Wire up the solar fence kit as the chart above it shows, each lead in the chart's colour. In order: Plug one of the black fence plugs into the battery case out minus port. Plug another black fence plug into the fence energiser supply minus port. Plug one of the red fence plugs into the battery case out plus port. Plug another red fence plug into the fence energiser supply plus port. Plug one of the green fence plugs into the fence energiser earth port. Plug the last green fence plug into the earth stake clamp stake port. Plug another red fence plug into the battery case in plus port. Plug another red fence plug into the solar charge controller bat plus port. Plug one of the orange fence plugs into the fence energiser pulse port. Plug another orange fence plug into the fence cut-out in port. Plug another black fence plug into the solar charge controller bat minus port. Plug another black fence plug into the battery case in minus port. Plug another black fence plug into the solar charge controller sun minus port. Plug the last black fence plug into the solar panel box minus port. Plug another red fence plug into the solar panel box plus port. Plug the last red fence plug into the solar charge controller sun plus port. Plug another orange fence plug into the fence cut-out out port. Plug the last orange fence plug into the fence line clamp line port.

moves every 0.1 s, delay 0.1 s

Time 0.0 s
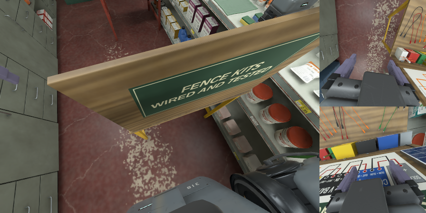C569 R588571337500600500594500534094e606502264 L378570291500600500594500534094e435504238

hold
R500499500 L500499500
R500496500e500496500 L500496500e500496500
R500493500e500492500 L500492500e500492500
R500489500e501489500 L500489500e501489501
R500486500e501486500 L500486500e501486501
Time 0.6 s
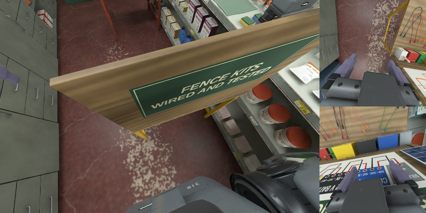C569 R588570337500600500594500534094e606501264 L378570291500600500594500534094e435503238

R500482500e500482500 L500483500e500482500
R500479500e499480500 L500480500e499480499
R500477500e498479500 L500476500e498479498
R500475500e497478500 L500475500e497479497
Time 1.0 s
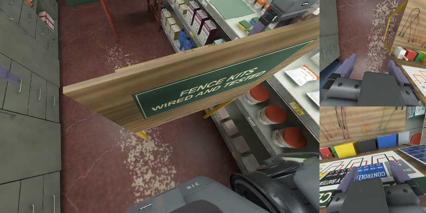C569 R588569337500600500594500534094e606502264 L378569291500600500594500534094e434504238

R500478500e498479500 L500478500e499480499
R500481500e500480500 L500481500e500481500
R500482500e500481500 L500482500e500481500
R500481500e500481500 L500481500e499481500
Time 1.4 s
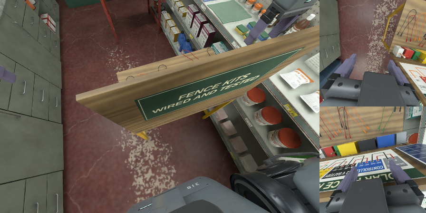C569 R588569337500600500594500534094e605500264 L378569291500600500594500534094e434502237

R500481500e500481500 L500481500e500481501
R500480501e500480500 L500481500e500480500
R500481500e501481501 L500481500e500480500
R500480500e500480500 L500480500e500480500
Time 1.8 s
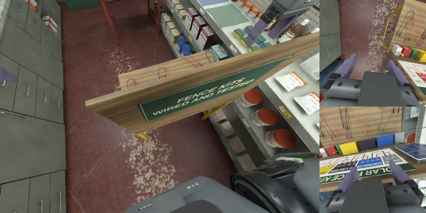C569 R588569338500600500594500533094e605500264 L378569291500600500594500534094e434502237

R500481500e500480500 L500480500e500480501
R500479500e500480500 L500479501e500480500
R500480500e500480500 L500480500e500480500
R500481500e500480500 L500481500e500480500
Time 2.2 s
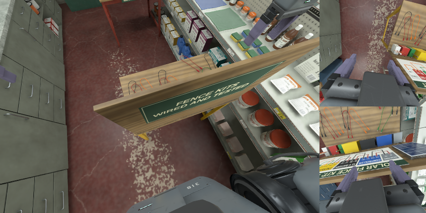C569 R588569337500600500594500534094e605500264 L378569291500600500594500534094e434502237

R500481500e501481500 L500482500e500481501
R500479500e500480500 L500480500e499480500
R500480500e500480500 L500479500e500480500
R500481500e500480500 L500480500e501480500
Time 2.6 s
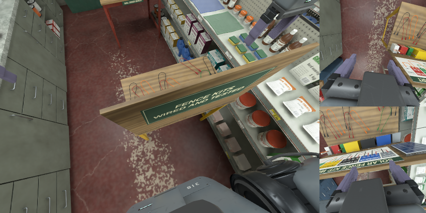C569 R588569337500600500594500534094e605500264 L378569291500600500594500534094e434502237

R500480500e500480500 L500480500e500480500
R500480500e500480500 L500480500e500480500
R500480500e500480500 L500480500e500480500
R500481500e500481500 L500481500e500480500
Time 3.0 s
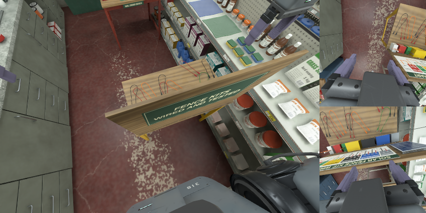C569 R588569337500600500594500534094e605500264 L378569291500600500594500534094e434502237

R500480500e500480500 L500481500e500480500
R500480500e500480500 L500481500e500480500
R500481500e500480500 L500480500e500480500
R500480500e500480500 L500479500e500480500
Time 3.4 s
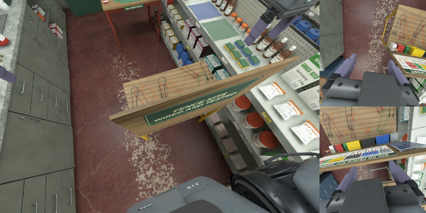C569 R588569337500600500594500534094e605501264 L378569291500600500594500534094e434503237

R500479500e500480500 L500479500e500480500
R500480500e500480500 L500480500e500480500
R500482500e501481500 L500482500e500481501
R500481500e500481500 L500481500e500481500
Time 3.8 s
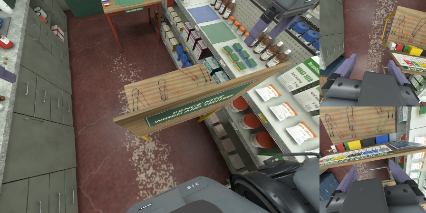C569 R588569337500600500594500533094e605500264 L378569291500600500594500534094e434502237

R500480500e500481500 L500481500e500481500
R500481500e500481500 L500481500e500481501
R500484500e502482501 L500484500e502482502
R500488500e504484501 L500488500e503483503
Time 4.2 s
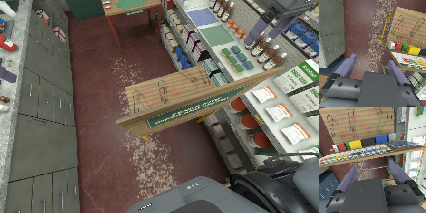C569 R588569337500600500594500533094e606501264 L378569291500600500594500534094e434503238

R500492500e503489501 L500491500e502488502
R500495500e501494500 L500495500e501494501
L500498500
hold
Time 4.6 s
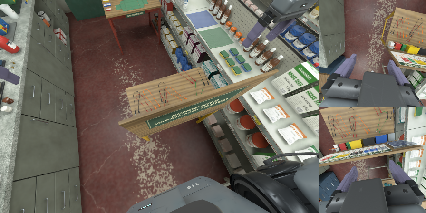C569 R588571337500600500594500534094e607502264 L378571291500600500594500534094e435504238

hold
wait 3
L500501500
L499504500500499500500
L497508501500497499500
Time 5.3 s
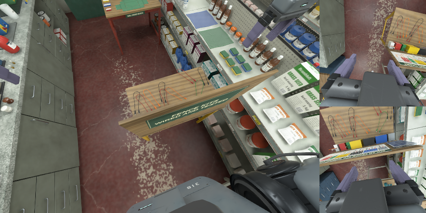C569 R588571337500600500594500534094e606502264 L378571291500600500594500534094e435504239

L496512502500496498500
L495516502500495498500
L494520502500494498500e496511510
L492524501500492498500e495514512
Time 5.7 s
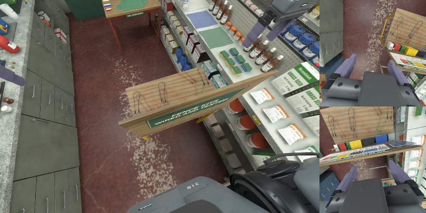C569 R588571337500600500594500534094e606502264 L376577292503600500591498540094e432508242

L491527501500491498500e494515512
L490531500500490498500e493516513
L488535499500489498500e492519514
L487538498500488498500e491521514
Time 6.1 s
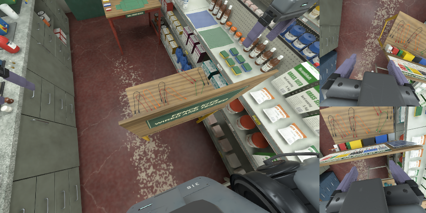C569 R588571337500600500594500534094e606502264 L372591292506600501585495553094e429515247

L486541496500487498500e491524514
L485543494500486499500e491526515
L484546491499485499500e491530515
L483549489499484500500e490532514
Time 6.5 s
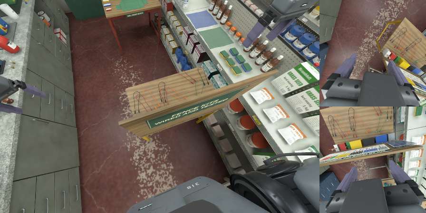C569 R588571337500600500594500534094e606502264 L366609290508600502571493570094e424527254

L481550485500484501500e490533513
L480551481500483501500e492537513
L479552478499483502500e490539511
L479552475499483503500e491541509
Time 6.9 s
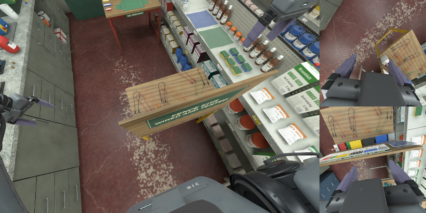C569 R588571337500600500594500534094e606502264 L356635281506600502548495587094e419544259

L477551470499483504500e492543507
L477550466498483505500e493546505
L477548463498484506500e495548503
L477546460499485507500e495548500
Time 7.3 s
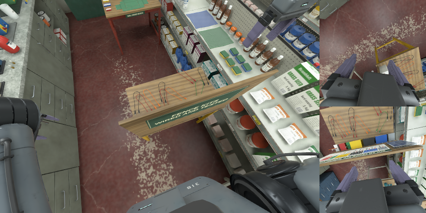C569 R588570337500600500594500533094e606502264 L346657266499600501524500597094e415563261

L476543456499485507500e496550496
L477539454499486508500e494552492
L478536452499488508500e498551489
L479532452500490509500e499550486
